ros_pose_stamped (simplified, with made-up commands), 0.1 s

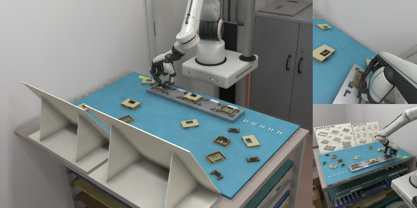R 453 -5 44, 4 -3 -100, -5 -100 3, 10, tips 24 44 155, 25 87 157, 9 64 89, -14 61 79, -31 59 72. Base. Camera 1700 1137 904, -63 -60 -50, -66 75 -7
pose: {position: {x: 0.4526, y: -0.0047, z: 0.0445}, orientation: {x: 0.999, y: -0.026, z: 0.020, w: 0.013}}
gripper: {position: 0.0103}
thumb: {thumb_x: 0.0243, thumb_y: 0.0437, thumb_z: 0.1545}
index: {index_x: 0.0252, index_y: 0.0871, index_z: 0.1565}
middle: {middle_x: 0.0092, middle_y: 0.0636, middle_z: 0.0891}
ring: {ring_x: -0.0140, ring_y: 0.0613, ring_z: 0.0795}
little: {little_x: -0.0313, little_y: 0.0589, little_z: 0.0722}
base: {forward: 0.0000, left: 0.0000, turn_left: 0.000}

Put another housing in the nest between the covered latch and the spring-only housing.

pose: {position: {x: 0.4535, y: -0.0047, z: 0.0478}, orientation: {x: 0.999, y: -0.025, z: 0.020, w: 0.013}}
gripper: {position: 0.0140}
thumb: {thumb_x: 0.0244, thumb_y: 0.0422, thumb_z: 0.1545}
index: {index_x: 0.0243, index_y: 0.0914, index_z: 0.1565}
middle: {middle_x: 0.0092, middle_y: 0.0614, middle_z: 0.0990}
ring: {ring_x: -0.0140, ring_y: 0.0607, ring_z: 0.0852}
little: {little_x: -0.0303, little_y: 0.0558, little_z: 0.0779}
base: {forward: -0.0001, left: 0.0000, turn_left: 0.000}
